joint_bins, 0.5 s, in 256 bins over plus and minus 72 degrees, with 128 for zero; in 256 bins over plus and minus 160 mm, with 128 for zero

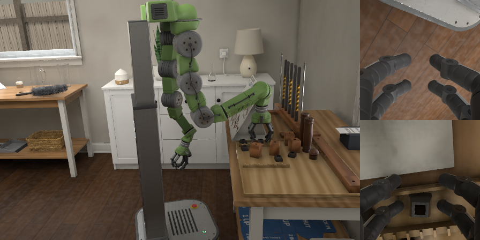R joints -1 0 6 108 130 144 148, 440 -165 789, 5 11 -99, 92 -38 0, 43, tips 18 -29 147, 18 30 146, -18 29 147, -18 -29 147. L joints 49 -17 6 53 144 68 144, 75 288 459, -36 -2 -93, -88 -33 34, 20, tips 18 18 146, 18 -18 146, -18 -18 146, -18 18 146. Torso joints 693. Base. Camera -189 -1582 1402, 15 94 -31, 98 -17 -5

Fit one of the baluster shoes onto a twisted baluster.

127 128 127 127 130 126 129 86 128 128 128 128 128 128 128 128 128 128 128 128 128 128 128 128 128 128 128 41 128 128 128 128 128 128 128 128 128 128 128 128 128 128 128 128
